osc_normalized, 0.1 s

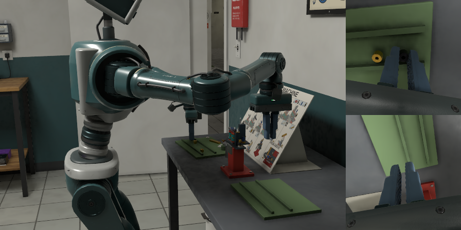R 469 -285 1040, 0 -2 -100, -100 -2 1, 8. L 368 315 883, 1 -1 -100, 17 99 -1, 13. Base. Camera -25 -1442 1379, 17 96 -22, 98 -18 -3

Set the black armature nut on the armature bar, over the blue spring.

[0.000, 0.000, 0.000, 0.000, 0.000, 0.000, 0.84, 0.015, -0.121, 0.055, 0.013, 0.000, -0.105, 0.83, 0.000, 0.000, 0.000]
